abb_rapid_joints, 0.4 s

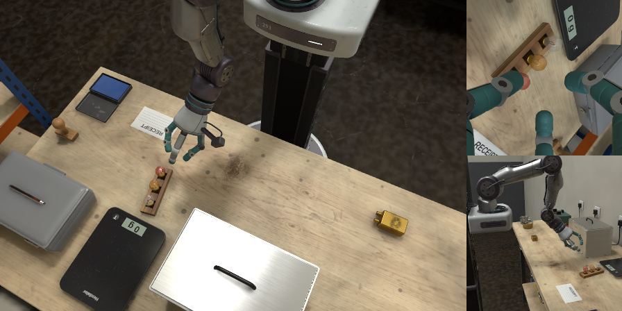R joints 15 64 130 -55 35, 457 -107 140, 64 -18 -75, 44 -72 55, 37, tips 0 -25 123, 22 12 123, -22 13 123. Torso joints 884. Camera 731 205 875, -40 -23 -89, -45 89 -3
MoveAbsJ [15.2,63.8,129.6,-55.3,35.2], vmax, fine, tool0;
g_MoveTo 36.8;
Set_thumb [0.0,-25.2,123.1];
Set_index [21.5,12.4,122.8];
Set_middle [-21.9,12.6,122.8];
Set_torso [883.9];

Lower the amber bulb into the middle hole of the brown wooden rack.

MoveAbsJ [14.5,61.2,132.9,-55.9,35.0], vmax, fine, tool0;
g_MoveTo 107.5;
Set_thumb [0.0,-63.8,123.4];
Set_index [55.9,32.0,123.1];
Set_middle [-56.3,32.2,123.1];
